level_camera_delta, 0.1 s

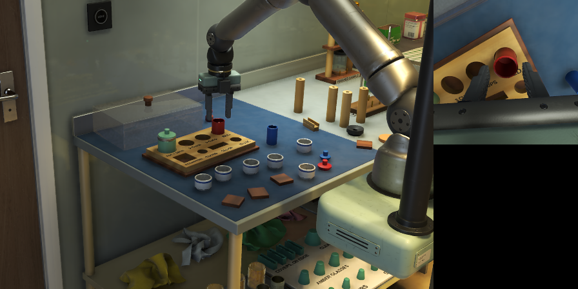R 22 657 1780, 0 100 0, 94 0 35, 46. Camera 738, 1 39 92, 100 -3 0

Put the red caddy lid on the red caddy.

R513483493
